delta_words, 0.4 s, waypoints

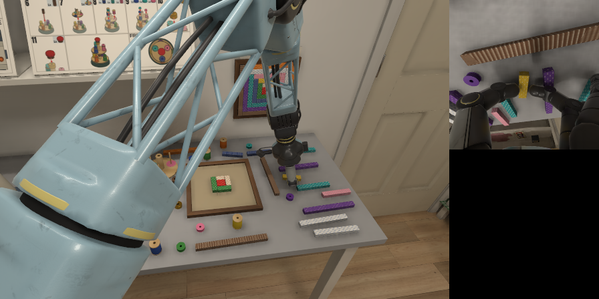R 247 665 669, 27 96 4, 8 -6 99, 17, tips 0 -21 158, 30 124 157, 0 19 161, -30 124 157. Camera 679, 0 63 78, 100 -1 0

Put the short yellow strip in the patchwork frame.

R right 0 close 11t500505500i500500500m500494500r500500500
